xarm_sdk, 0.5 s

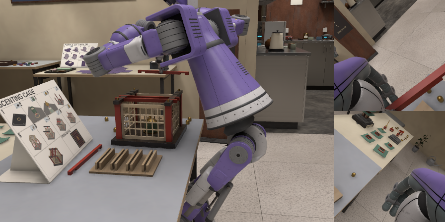R 397 -382 322, 0 0 -100, 91 42 0, 24, tips 15 27 124, 23 66 125, 7 66 125, -10 40 66. L 290 -162 272, 0 0 -100, 7 100 0, 8, tips 16 -34 125, 24 -58 125, 6 -57 126, -10 -41 61. Base. Camera -449 1209 481, 45 -86 -25, -89 -46 -2
right.set_servo_cartesian([397.0, -381.5, 322.0, 179.9, -0.1, 115.1])
right.set_gripper_position(208)
right.move_thumb(15.2, 27.4, 124.2)
right.move_index(23.4, 65.8, 124.9)
right.move_middle(6.8, 66.0, 125.4)
right.move_ring(-9.5, 40.2, 65.9)
left.set_servo_cartesian([290.4, -162.3, 271.6, 179.9, -0.2, 175.9])
left.set_gripper_position(75)
left.move_thumb(16.1, -34.3, 124.7)
left.move_index(24.0, -58.3, 125.4)
left.move_middle(5.8, -57.2, 125.6)
left.move_ring(-9.8, -41.3, 61.0)
base.move(0.0, 0.0, 0.0)

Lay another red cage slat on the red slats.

right.set_servo_cartesian([395.8, -380.0, 323.1, 179.9, 0.0, 115.1])
right.set_gripper_position(214)
right.move_thumb(15.2, 27.2, 124.2)
right.move_middle(6.8, 66.3, 125.4)
right.move_ring(-9.5, 40.2, 65.3)
left.set_servo_cartesian([289.4, -160.9, 272.3, 180.0, -0.1, 175.9])
left.set_gripper_position(0)
left.move_thumb(16.5, -40.5, 122.9)
left.move_index(23.8, -55.1, 124.5)
left.move_middle(6.3, -54.2, 124.7)
left.move_ring(-9.8, -41.4, 61.0)
base.move(-41.6, 32.8, 14.0)
